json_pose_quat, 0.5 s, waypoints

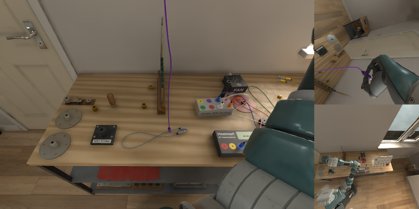R 390 -206 672, 49 -28 -82, 52 86 2, 2, tips 18 34 107, 19 56 107, 6 45 63, -10 43 56, -22 42 51. Base. Camera 119 -45 596, 57 -33 -76, -51 -86 0
{"arm": {"position": [0.390, -0.206, 0.672], "rotation": [0.287, 0.258, 0.920, -0.072], "gripper": 0.002, "thumb": [0.018, 0.034, 0.107], "index": [0.019, 0.056, 0.107], "middle": [0.006, 0.045, 0.063], "ring": [-0.010, 0.043, 0.056], "little": [-0.022, 0.042, 0.051]}, "base": [0.000, 0.000, 0.000]}

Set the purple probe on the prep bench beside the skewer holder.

{"arm": {"position": [0.389, -0.205, 0.673], "gripper": 0.000, "thumb": [0.018, 0.039, 0.105], "index": [0.020, 0.050, 0.103], "ring": [-0.010, 0.044, 0.055], "little": [-0.021, 0.041, 0.051]}, "base": [-0.030, -0.049, -0.001]}
